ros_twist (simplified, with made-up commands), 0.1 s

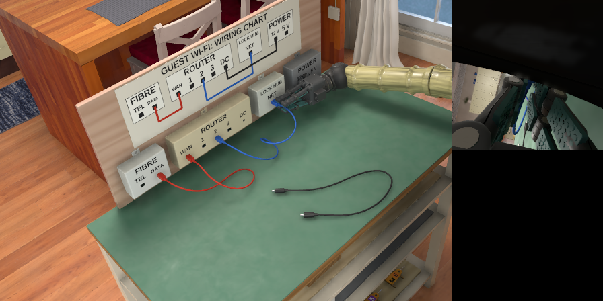R 969 -2 75, -13 99 0, 0 0 -100, 12. Camera -138 584 970, 73 -24 -64, -42 -90 -13

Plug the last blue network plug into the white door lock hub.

twist: {linear: {x: -0.049, y: -0.012, z: 0.000}, angular: {x: 0.00, y: 0.01, z: 0.05}}
gripper: {position: 0.000}
